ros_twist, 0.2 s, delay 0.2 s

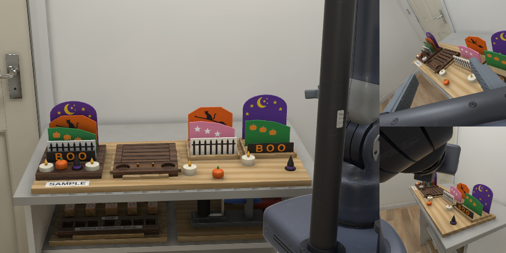R 278 -29 266, 74 64 -19, 63 -77 -13, 86. Camera -976 774 708, 88 -33 -34, -36 -93 -1

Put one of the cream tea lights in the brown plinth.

twist: {linear: {x: 0.131, y: 0.063, z: -0.125}, angular: {x: -0.48, y: 0.50, z: 0.01}}
gripper: {position: 0.049}
